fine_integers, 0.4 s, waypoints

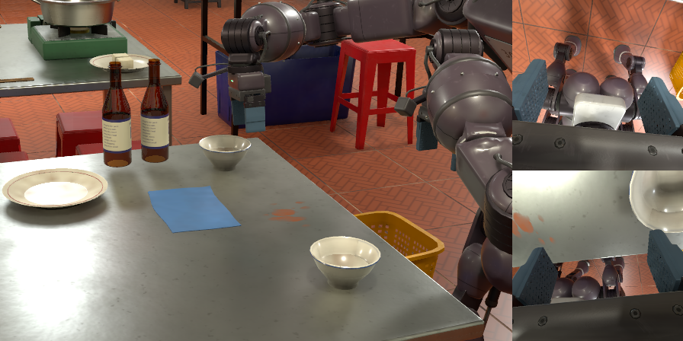R 682 -340 748, -4 16 -99, -12 -98 -16, 94. L 491 64 801, 0 0 -100, 0 -100 0, 94. Camera 1310 1191 1273, -36 -86 -36, -93 38 3
68250,-33950,74807,-29755,1763,688,9400,49058,6400,80076,-31401,13,21,9400

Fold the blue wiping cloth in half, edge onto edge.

79032,-30525,70042,-31472,822,12,9400,49063,6406,80102,-31406,17,23,9400
